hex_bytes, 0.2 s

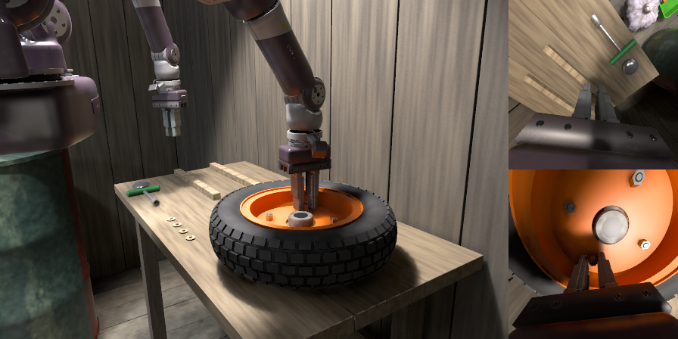R 94 286 763, 0 100 -1, -93 -1 -36, 20. L -253 193 1166, 0 100 0, -90 0 43, 13. Base. Camera 380, -1 27 96, 100 4 0

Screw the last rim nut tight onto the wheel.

80D8027F97F97F5270C8F800800800800800800DB6800800800
